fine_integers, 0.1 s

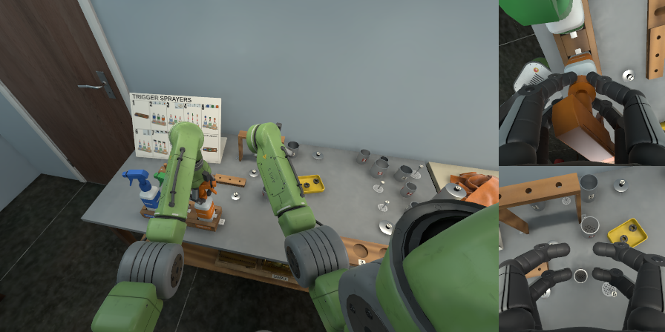R 622 -338 201, 41 -40 -82, -70 -71 0, 25, tips 18 -21 131, 18 21 131, -18 21 131, -18 -21 131. L 580 -45 172, 0 0 -100, 63 -77 0, 11, tips 19 13 146, 18 -14 146, -18 -14 146, -18 15 146. Base. Head -22 48. Camera 108 -30 808, 62 -25 -74, -37 -93 0
62176,-33834,20059,25891,-10548,8136,2548,1842,-2074,13063,1842,2074,13067,-1842,2065,13080,-1842,-2094,13075,58021,-4523,17179,-29552,-10585,12,1073,1899,1289,14618,1842,-1384,14603,-1842,-1422,14619,-1842,1502,14553,0,0,0,-3815,8348

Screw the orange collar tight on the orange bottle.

62152,-33858,20063,25891,-10549,8139,2553,1842,-2095,13057,1842,2083,13059,-1842,2105,13077,-1842,-2097,13086,57978,-4621,17172,-29533,-10653,26,0,1849,881,14407,1842,-779,14350,-1842,-816,14365,-1842,896,14301,7,2,-1,-3811,8349
